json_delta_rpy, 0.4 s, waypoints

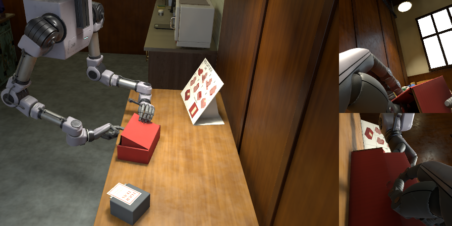R 312 -96 851, 85 15 -50, 16 84 51, 0, tips 33 78 94, 26 109 122, 5 40 64, -11 37 58, -27 36 54. L 374 34 902, 7 -87 -50, -48 41 -78, 8, tips 15 -32 124, 21 -54 125, 5 -55 124, -11 -54 120, -30 -56 109. Base. Camera 849 -1350 1763, -20 85 -49, 97 25 5

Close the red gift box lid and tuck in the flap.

{"right": {"position": {"x": -0.7, "y": -0.8, "z": 0.2}, "rotation": {"roll": 0.1, "pitch": -0.3, "yaw": 0.3}, "thumb": {"thumb_x": 0.0, "thumb_y": -0.3, "thumb_z": 0.5}, "index": {"index_x": -0.1, "index_y": 0.4, "index_z": 0.4}, "middle": {"middle_x": 0.0, "middle_y": -0.6, "middle_z": 0.2}, "ring": {"ring_x": 0.1, "ring_y": -0.4, "ring_z": 0.1}, "little": {"little_x": 0.3, "little_y": 0.1, "little_z": -0.1}}, "left": {"position": {"x": -3.4, "y": 1.8, "z": -2.4}, "rotation": {"roll": 8.6, "pitch": 3.4, "yaw": -7.1}, "grip": 0.19, "thumb": {"thumb_x": 0.0, "thumb_y": 5.2, "thumb_z": -0.8}, "index": {"index_x": 1.1, "index_y": -9.5, "index_z": -0.7}, "middle": {"middle_x": 0.0, "middle_y": -8.8, "middle_z": 0.3}, "ring": {"ring_x": -1.1, "ring_y": -9.8, "ring_z": 1.1}, "little": {"little_x": -2.2, "little_y": -10.0, "little_z": 0.0}}, "base": {"forward": 0.0, "left": -0.1, "turn_left": 0.0}}
